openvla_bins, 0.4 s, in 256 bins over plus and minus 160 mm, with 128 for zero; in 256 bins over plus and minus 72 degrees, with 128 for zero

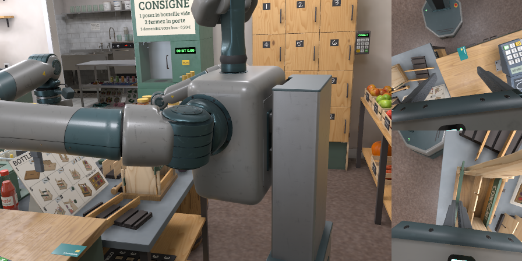R -140 122 1700, 5 96 27, -97 -2 24, 8. L -391 80 1106, 5 96 27, -42 27 -87, 128. Base. Camera 724, -5 -96 -28

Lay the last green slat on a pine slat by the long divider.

129 155 136 128 128 129 0 128 128 128 128 128 128 255 128 128 128
